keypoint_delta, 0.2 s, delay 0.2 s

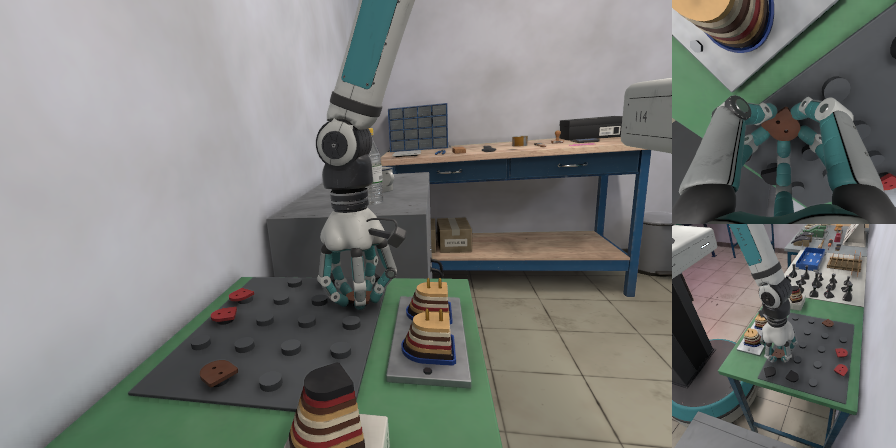R 11 285 608, 0 100 0, -97 0 25, 37, tips 0 -27 146, 25 -8 146, 16 21 146, -15 21 146, -25 -8 146. Base. Camera 303, -2 26 97, 100 9 0

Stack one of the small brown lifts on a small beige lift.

R513449493485501503514501496t500509496i489503495m493490495r507491495l511504495 B500500500
